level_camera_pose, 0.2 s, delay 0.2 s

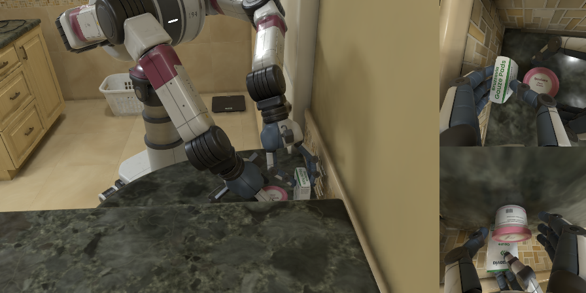R 81 582 654, 54 81 24, -41 0 91, 88, tips 0 -54 145, 23 52 147, 0 52 146, -23 52 147. L 140 542 665, 24 87 -43, -97 22 -10, 22, tips 0 3 141, 23 -36 148, 0 -36 148, -23 -36 148. Camera 626, -3 55 84, 100 6 0
R520646413554581524459500591088t500500500i500500500m500500500r500500500 L535636416524587457403522490022t500500500i500500500m500500500r500500500

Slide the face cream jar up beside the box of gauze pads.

R508632412554581524459500591088m500501501r500500501 L535636416524587457403522490007t500496498i500503500m500503500r500503500
